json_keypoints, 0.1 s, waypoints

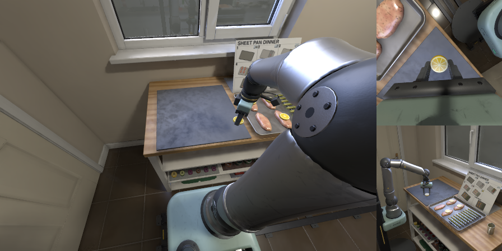R 357 -147 92, -1 0 -100, -77 64 1, 44. Base. Head -8 51. Camera 8 139 518, 63 -9 -77, -15 -99 0
{"arm": {"points": [357.6, -147.8, 212.5, 381.2, -167.8, 92.2, 331.8, -127.0, 92.8]}, "base": [0.0, 0.0, 0.000], "head": [-0.147, 0.885]}

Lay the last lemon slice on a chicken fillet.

{"arm": {"points": [370.3, -217.4, 212.2, 392.7, -237.7, 92.1, 345.7, -198.3, 92.3]}, "head": [-0.134, 0.885]}
